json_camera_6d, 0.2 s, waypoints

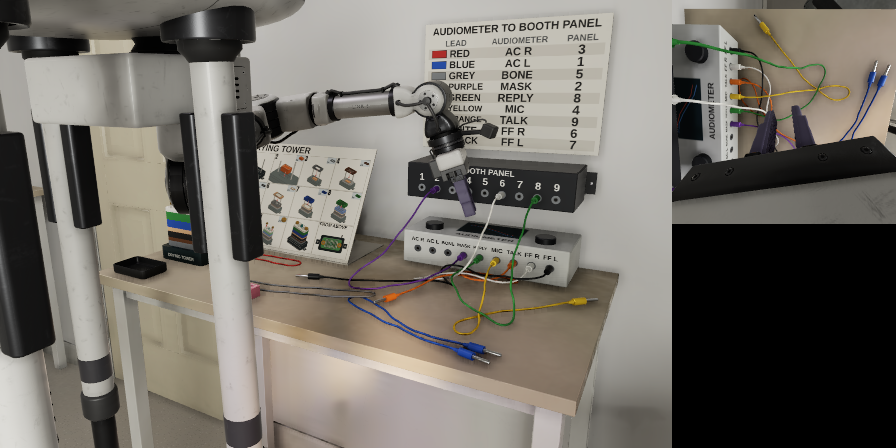R 261 -31 1075, 35 92 15, -27 26 -93, 23. Base. Camera 438, -1 -97 -26
{"arm": {"position": [0.261, -0.031, 1.075], "rotation": [0.897, -0.285, -0.338, -0.268, 0.257, -0.928], "gripper": 0.023}, "base": [0.000, 0.000, 0.000]}

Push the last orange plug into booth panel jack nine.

{"arm": {"position": [0.218, -0.010, 1.077], "rotation": [0.754, -0.200, -0.625, -0.588, 0.216, -0.779], "gripper": 0.023}, "base": [-0.001, 0.000, 0.000]}
